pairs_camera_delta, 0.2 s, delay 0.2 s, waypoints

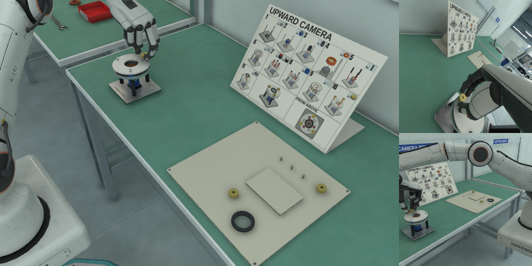R -190 -276 1174, 0 74 67, 81 39 -43, 28, tips 22 42 177, 34 91 179, 9 91 179, -14 60 81, -32 59 74. Camera 720, 0 -73 -68

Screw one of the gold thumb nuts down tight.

position x=+1 y=-2 z=-4 rotation rx=+0.1 ry=-38.9 rz=-35.5 grip=+1 thumb thumb_x=-1 thumb_y=-1 thumb_z=+0 index index_x=-1 index_y=+1 index_z=-1 middle middle_x=+0 middle_y=+0 middle_z=-1 ring ring_x=+0 ring_y=-2 ring_z=+10 little little_x=+1 little_y=-2 little_z=+9
